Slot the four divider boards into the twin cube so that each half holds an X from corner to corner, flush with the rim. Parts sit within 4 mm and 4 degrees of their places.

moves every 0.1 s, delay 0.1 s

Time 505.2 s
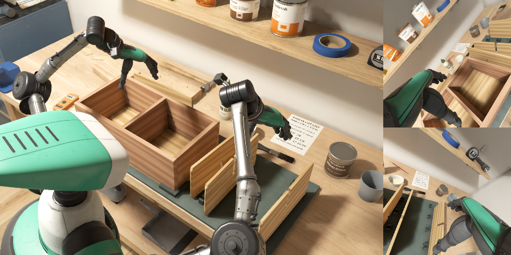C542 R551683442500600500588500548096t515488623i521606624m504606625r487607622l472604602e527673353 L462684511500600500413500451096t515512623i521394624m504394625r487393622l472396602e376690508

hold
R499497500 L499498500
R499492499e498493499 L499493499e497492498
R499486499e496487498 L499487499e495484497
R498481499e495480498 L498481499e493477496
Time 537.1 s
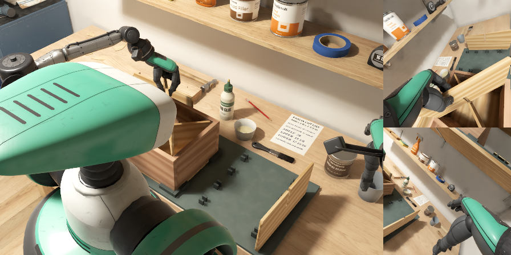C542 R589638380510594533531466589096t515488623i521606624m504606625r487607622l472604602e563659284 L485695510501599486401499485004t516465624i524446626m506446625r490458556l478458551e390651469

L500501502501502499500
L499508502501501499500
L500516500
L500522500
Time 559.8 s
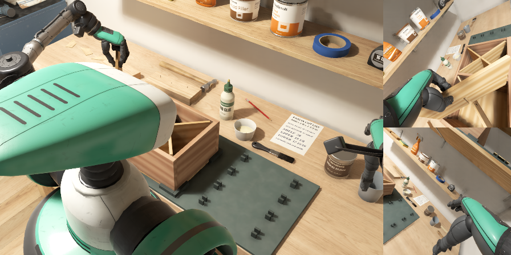C542 R589638380510594532531466589096t515488623i521606624m504606625r487607622l472604602e563658283 L440691545505600497401504488004t516464624i524445626m507445625r490457556l478458551e388650468

L499505497
L500503498498500499500
L500502498497501499500
L500504501496500499500
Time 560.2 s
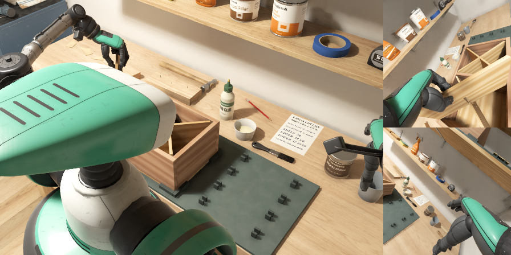C542 R589638380510594533531466589096t515488623i521606624m504606625r487607622l472604602e563658283 L440693544507600494401506489004t516464624i524445626m507445625r490457556l478458551e388650468

L499505505496500499500
L499505506496500499500
L499503505497500500500
hold
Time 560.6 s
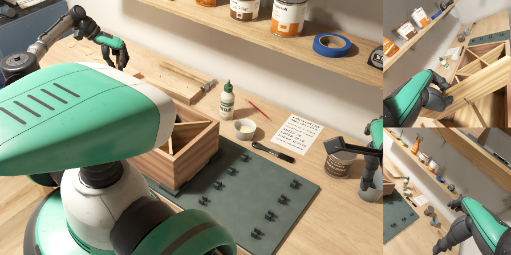C542 R589638380510594532531466589096t515488623i521606624m504606625r487607622l472604602e563658283 L440696546508599489401506488004t516464624i524445626m507445625r490457556l478458551e393651471

hold
hold
L500499500
L500502500
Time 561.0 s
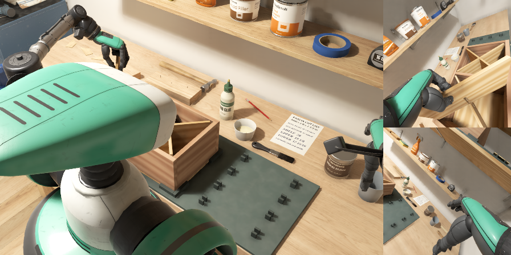C542 R589638380510594533531466589096t515488623i521606624m504606625r487607622l472604602e563658283 L440696546507599489401506488004t516464624i524445626m507445625r490457556l478458551e394651471

L500513501499500500500
L500525502499499501500
L500531502
L500528500
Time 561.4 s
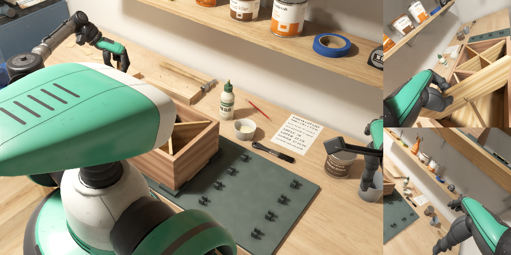C542 R589638380510594533531466589096t515488623i521606624m504606625r487607622l472604602e563658283 L440705547507599488401505487004t516464624i524445626m507445625r490457556l478458551e395653472

L500516499
hold
L500499500
hold
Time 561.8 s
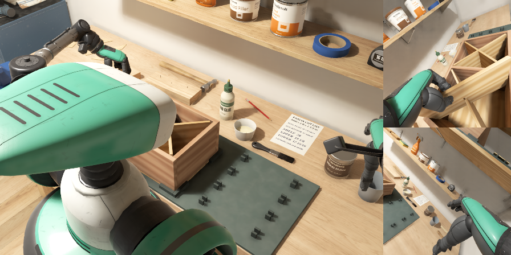C542 R589638380510594533531466589096t515488623i521606624m504606625r487607622l472604602e563658283 L440709547507599488401505487004t516464624i524445626m507445625r490457556l478458551e395654472

hold
L500501499
L500503499500500501500t503484495i498510496
L500505499
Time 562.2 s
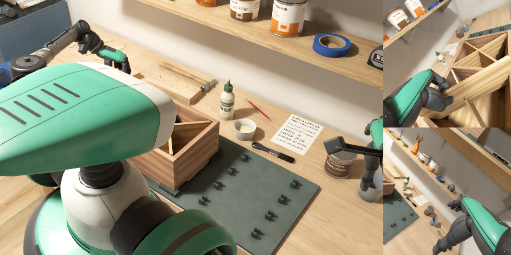C542 R589638380510594532531466589096t515488623i521606624m504606625r487607622l472604602e563658283 L440710547506599488401505487004t516464624i524445626m507445625r490457556l478458551e395654472

L500507500
L500509500
L500510500
L500510500
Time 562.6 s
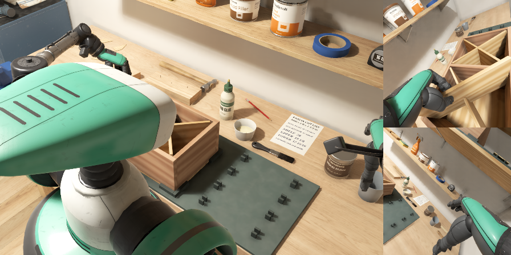C542 R589638380510594533531466589096t515488623i521606624m504606625r487607622l472604602e563658283 L440714547506599488401504487004t516464624i525446626m507445625r490457556l478458551e396655472

L500509500
hold
hold
L500499499
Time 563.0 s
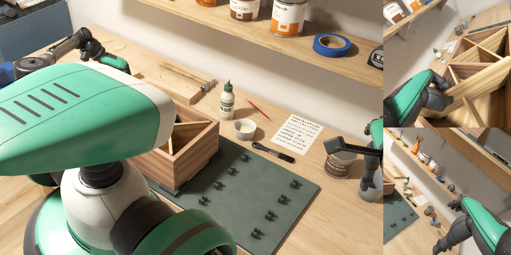C542 R589638380510594532531466589096t515488623i521606624m504606625r487607622l472604602e563658283 L440717547506599488401504487004t516464624i525446626m507445625r490457556l478458551e397656473

hold
hold
L500499500500500501500
L501501499500500502500
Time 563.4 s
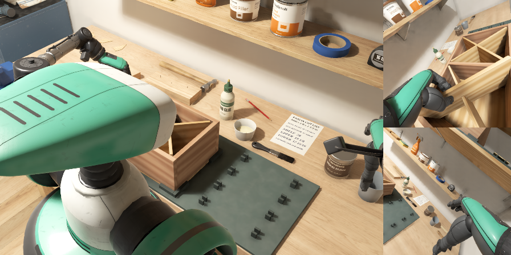C542 R589638380510594533531466589096t515488623i521606624m504606625r487607622l472604602e563658283 L440717547505599488401504487004t516464624i525446626m507445625r490457556l478458551e396656473

L501510499
L500520500e506502502
Re501502502 L500525500
L500523501
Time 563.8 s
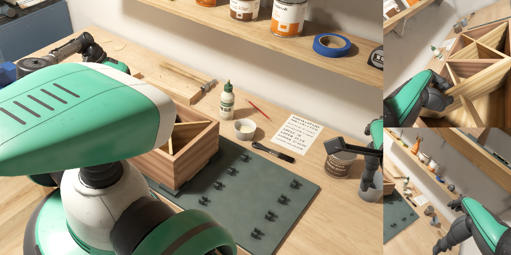C542 R589638380510594533531466589096t515488623i521606624m504606625r487607622l472604602e563659283 L440724547504599488401503487004t516464624i525446626m507445625r490457556l478458551e399657474

L500519500
L500512500
L500506499
hold
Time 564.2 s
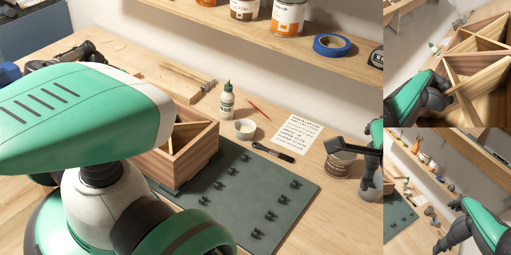C542 R589638380510594532531466589096t515488623i521606624m504606625r487607622l472604602e563659284 L440730547504599488401503487004t516464624i525446626m507445625r490457556l478458551e401659474

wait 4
L500499500t502492498i498505499m499503499
Lt499500500i500501500m500501500
L500498500t500501500i500499500m500499500
L500496500t500501500i500498500m500498500
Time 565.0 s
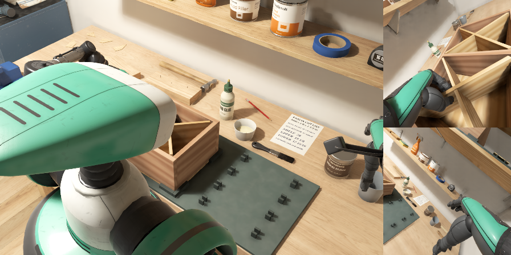C542 R589638380510594533531466589096t515488623i521606624m504606625r487607622l472604602e563659284 L440730546504599488401503487006t516466625i525445626m507445626r490457556l478458551e401659474

L500489500t500501499i500497499m500497499
L500480500t500502500i500497500m500497500
L499469499t500508500i500490500m500491500r500501504l500501501
L499462498t500512500i500486500m500487500l500502505
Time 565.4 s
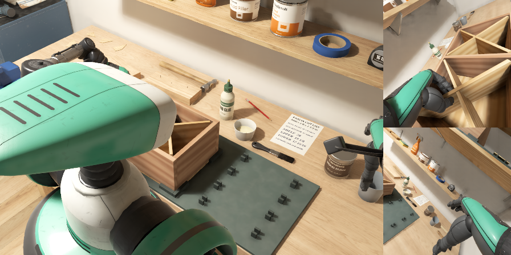C542 R589638380510594532531466589096t515488623i521606624m504606625r487607622l472604602e563659284 L440724547504599488401503487011t516468624i525442626m507441625r490457556l478458551e398656473

L496458494t500516500i499483500m500483500r500502507l500501504
L492458490i499487500m499487500l500501503
L487463484t499506500r500500503l500500502
L485470481r500500502
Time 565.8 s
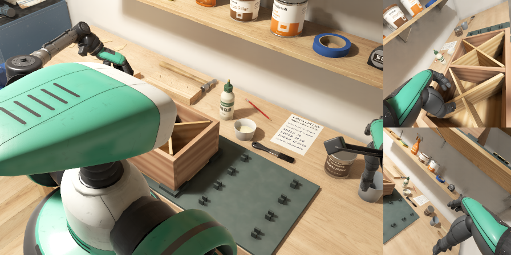C542 R589638380510594532531466589096t515488623i521606624m504606625r487607622l472604602e563659284 L438706544504599489401503487044t516483625i524424626m507424625r490459563l478460556e389651468

L486479482m500499500r500500502l501500502
L490486486
L495494492r500500502l500500502
Lr500501501l500500502
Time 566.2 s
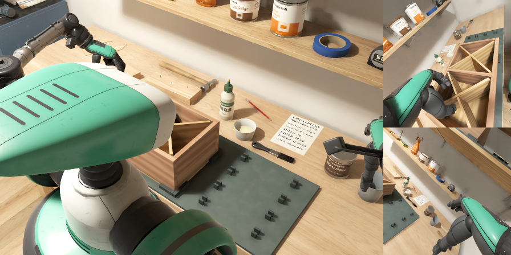C542 R589638380510594533531466589096t515488623i521606624m504606625r487607622l472604602e563659284 L432698537504599489401503487046t515484625i524422626m506422625r490459565l479460558e382649463

hold
hold
Ll501501500
hold
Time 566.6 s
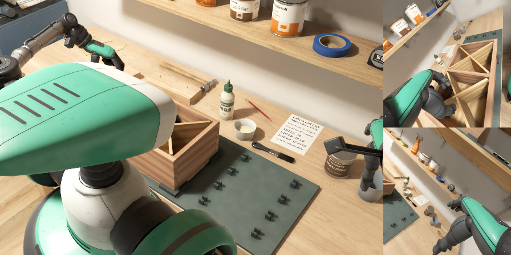C542 R589638380510594532531466589096t515488623i521606624m504606625r487607622l472604602e564659284 L432699537504599488401503487046t515484625i524422626m506422625r490460566l478461559e382649463

hold
L500499500
hold
hold
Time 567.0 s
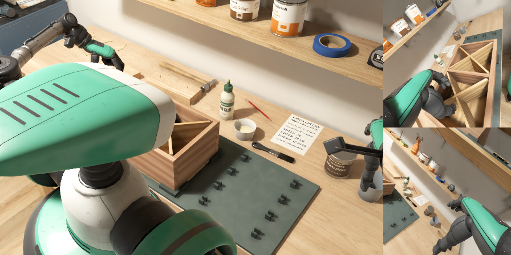C542 R589638380510594533531466589096t515488623i521606624m504606625r487607622l472604602e563659284 L432698537504599488401503487046t515484625i524422626m506422625r490460566l479461559e382649463

hold
hold
hold
hold
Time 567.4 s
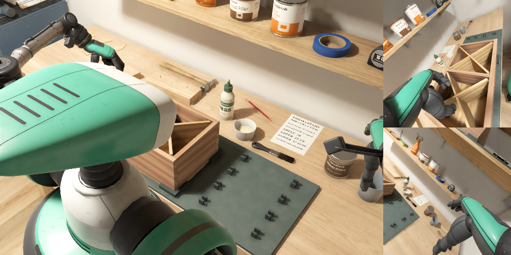C542 R589638380510594533531466589096t515488623i521606624m504606625r487607622l472604602e563659284 L432698537504599488401503487046t515484625i524422626m506422625r490460566l479461559e382649463

done
